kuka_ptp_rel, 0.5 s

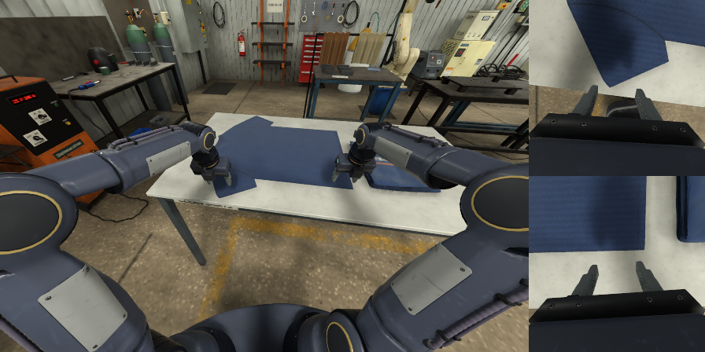R joints 3 13 -6 90 -22 60 8, 496 -354 884, 26 -6 -96, -20 -98 1, 63. L joints -23 24 -2 87 -22 62 16, 519 106 894, 26 -6 -96, -20 -98 1, 63. Torso joints 319. Base. Camera 55 -9 1339, 73 -7 -68, -10 -99 0

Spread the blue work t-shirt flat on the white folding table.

R: PTP_REL {A1 3.74, A2 4.66, A3 -1.49, A4 -1.04, A5 1.17, A6 -8.70, A7 -1.40}
R: GRIP(60.0)
L: PTP_REL {A1 1.66, A2 2.46, A3 -0.63, A4 5.10, A5 -2.23, A6 -11.07, A7 -0.87}
L: GRIP(59.6)
